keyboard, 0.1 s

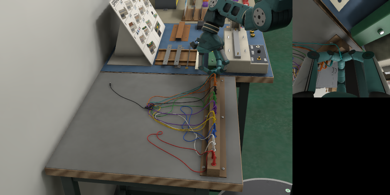R 228 646 1141, 25 91 -32, 96 -20 18, 0, tips 0 -9 135, 8 5 135, -5 3 135. Base. Camera 677, -3 54 84, 100 6 0

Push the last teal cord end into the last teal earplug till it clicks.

> r5 s1 z3
